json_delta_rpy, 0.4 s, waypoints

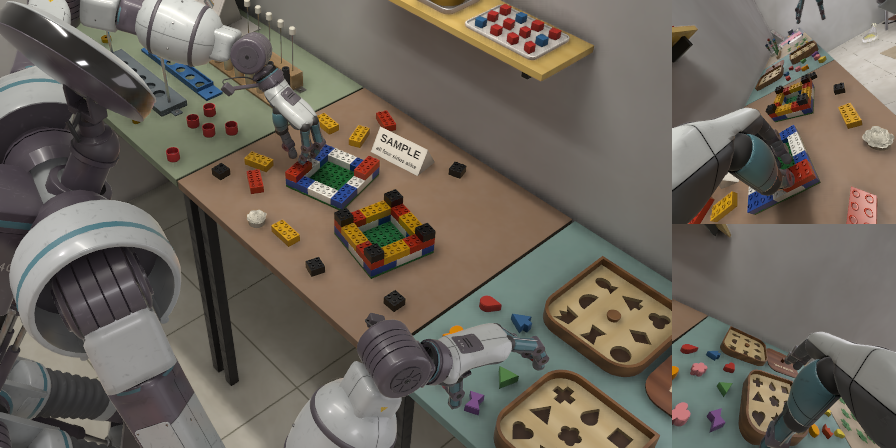R 598 -497 188, 37 -4 -93, 92 -11 38, 119, tips 21 -14 152, 30 130 154, 6 130 155. L 631 293 83, 3 -6 -100, -51 86 -7, 11, tips 21 -41 154, 30 -72 155, 6 -73 155. Base. Camera 4 -1107 1281, 34 65 -68, 89 -46 -1

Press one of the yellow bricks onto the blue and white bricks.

{"right": {"position": {"x": 0.5, "y": 0.1, "z": -0.8}, "thumb": {"thumb_x": -0.1, "thumb_y": 0.1, "thumb_z": 0.0}, "index": {"index_x": 0.0, "index_y": -0.1, "index_z": 0.0}, "middle": {"middle_x": -0.1, "middle_y": -0.1, "middle_z": 0.0}}, "left": {"position": {"x": 33.3, "y": 33.8, "z": -3.1}, "rotation": {"roll": 0.4, "pitch": 0.8, "yaw": 14.3}, "grip": 0.32, "thumb": {"thumb_x": 0.0, "thumb_y": 13.3, "thumb_z": -0.7}, "index": {"index_x": 0.0, "index_y": -16.2, "index_z": -0.1}, "middle": {"middle_x": 0.0, "middle_y": -16.2, "middle_z": -0.1}}}
